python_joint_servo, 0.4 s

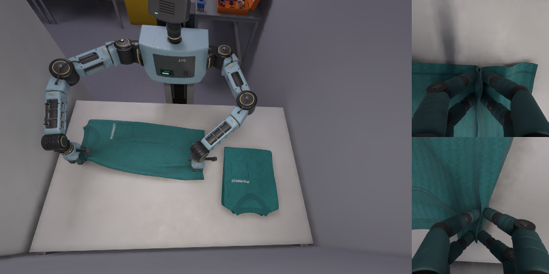R joints 97 61 -112 69 99 -79 6, 510 -459 53, -7 0 -100, 100 0 -7, 1, tips 19 -6 130, 19 11 131, -19 2 130, -19 -14 130. L joints 87 27 -103 77 -90 75 51, 535 125 17, 0 0 -100, 100 0 0, 2, tips 19 7 132, 19 -11 132, -19 -11 132, -19 6 132. Torso joints 650. Base. Camera 859 75 1056, -43 9 -90, 1 100 9
right.servo_j([1.687, 1.067, -1.963, 1.213, 1.735, -1.385, 0.111])
right.gripper.move(0.001)
right.move_thumb(0.019, -0.006, 0.130)
right.move_index(0.019, 0.011, 0.131)
right.move_middle(-0.019, 0.002, 0.130)
right.move_ring(-0.019, -0.014, 0.130)
left.servo_j([1.513, 0.472, -1.801, 1.352, -1.567, 1.307, 0.888])
left.gripper.move(0.002)
left.move_thumb(0.019, 0.007, 0.132)
left.move_index(0.019, -0.011, 0.132)
left.move_middle(-0.019, -0.011, 0.132)
left.move_ring(-0.019, 0.006, 0.132)
torso.move(0.650)
base.move(0.000, 0.000, 0.000)

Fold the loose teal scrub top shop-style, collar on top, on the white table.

right.servo_j([1.720, 1.109, -1.959, 1.273, 1.719, -1.413, 0.132])
right.gripper.move(0.000)
right.move_thumb(0.018, 0.021, 0.112)
right.move_index(0.019, -0.029, 0.101)
right.move_middle(-0.019, -0.033, 0.099)
right.move_ring(-0.019, 0.021, 0.105)
left.servo_j([1.535, 0.500, -1.796, 1.397, -1.562, 1.325, 0.902])
left.gripper.move(0.000)
left.move_thumb(0.019, -0.022, 0.112)
left.move_index(0.019, 0.031, 0.099)
left.move_middle(-0.019, 0.033, 0.098)
left.move_ring(-0.019, -0.035, 0.098)
